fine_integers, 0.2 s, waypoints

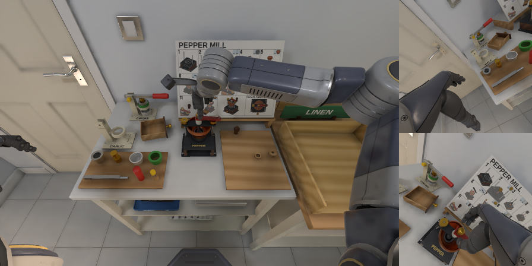R 547 5 197, 0 2 -100, 99 15 0, 38, tips 15 20 125, 24 73 126, 7 74 126, -10 40 66, -21 39 60. L 328 479 197, 0 0 -100, -100 0 0, 96, tips 15 12 123, 21 -106 124, 4 -106 125, -13 -107 122, -28 -104 102. Base. Head 0 49. Camera 111 2 579, 66 0 -75, 0 -100 0
54727,497,19688,-20394,-23686,-175,3812,1500,2029,12450,2359,7320,12588,665,7363,12553,-978,4018,6580,-2149,3906,5951,32809,47904,19681,22197,-22179,-4,9600,1503,1205,12306,2109,-10569,12422,400,-10623,12529,-1253,-10689,12155,-2813,-10438,10222,0,0,0,20,8497

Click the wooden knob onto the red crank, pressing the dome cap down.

54732,319,20729,-20869,-23195,-261,3796,1517,2035,12452,2356,7327,12585,661,7391,12549,-981,4031,6585,-2141,3862,5957,32803,47905,19681,22207,-22189,-1,9600,1503,1205,12306,2109,-10569,12422,400,-10623,12529,-1253,-10689,12155,-2813,-10438,10222,2,0,0,47,8494
